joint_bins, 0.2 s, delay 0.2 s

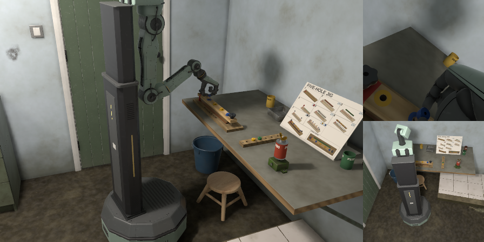R joints 2 -10 130 -6 -82 8, 492 -16 91, 2 -1 -100, 98 -19 2, 6, tips 23 37 128, 24 72 130, 8 54 76, -13 52 67. Torso joints 693. Base. Camera -721 -1588 854, 48 76 -43, 85 -53 2

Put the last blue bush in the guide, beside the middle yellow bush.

130 126 127 129 132 127 0 128 128 128 128 128 128 128 128 128 128 128 128 128 128 128 128
